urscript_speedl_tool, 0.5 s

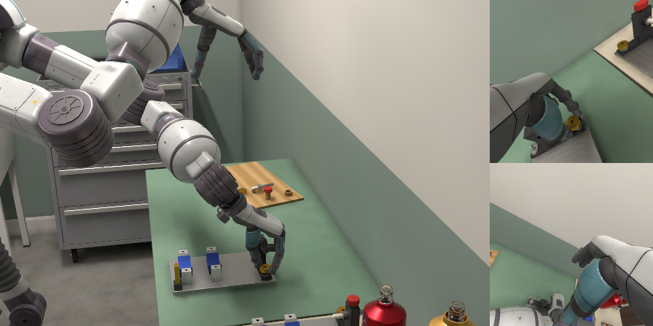R -51 369 1520, 0 100 0, 100 0 3, 119, tips 21 -14 152, 30 130 154, 6 130 155. L 39 841 1419, 0 100 1, -98 0 -18, 0, tips 6 -44 153, 39 -72 156, 9 -56 87. Camera 892, -1 37 93, 100 2 0

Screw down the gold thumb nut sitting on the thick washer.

speedl(in_tool([0.000, 0.000, 0.000, 0.00, 0.00, 0.00]), a=5) # right
rq_move(0) # right
set_thumb([0.000, 0.000, 0.000]) # right
set_index([0.000, 0.000, 0.000]) # right
set_middle([0.000, 0.000, 0.000]) # right
speedl(in_tool([0.000, 0.000, 0.000, 0.00, 0.00, 0.00]), a=5) # left
rq_move(220) # left
set_thumb([0.025, 0.025, 0.000]) # left
set_index([-0.024, -0.024, 0.000]) # left
set_middle([0.000, 0.000, 0.000]) # left
